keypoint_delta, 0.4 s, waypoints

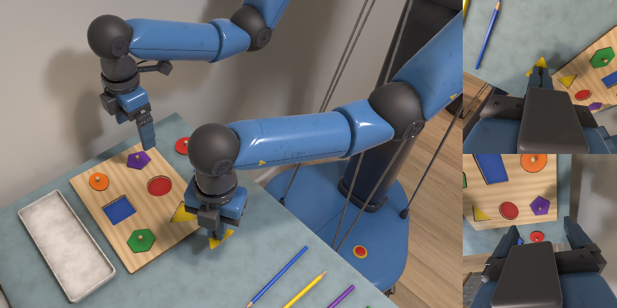R -205 591 580, 0 100 0, -66 0 75, 94. L -26 631 360, -1 100 0, -95 0 31, 7. Camera 1477, 0 76 65, 100 0 0

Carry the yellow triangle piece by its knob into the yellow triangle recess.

R500500500 L433492561511501506490501494
